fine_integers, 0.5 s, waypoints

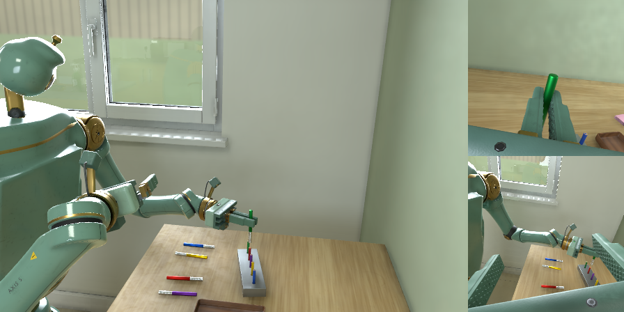R 442 -109 375, -24 96 -12, 90 27 33, 110. L 596 279 152, 99 -13 -4, -13 -99 1, 8. Camera 872 -768 695, -29 91 -31, 95 31 3
44176,-10927,37460,-8747,-16397,-12135,11000,59636,27905,15151,21933,-1372,21060,835

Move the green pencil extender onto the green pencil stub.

44156,-10948,37449,-8747,-16405,-12136,11000,58104,31549,14419,21919,-1391,21055,0
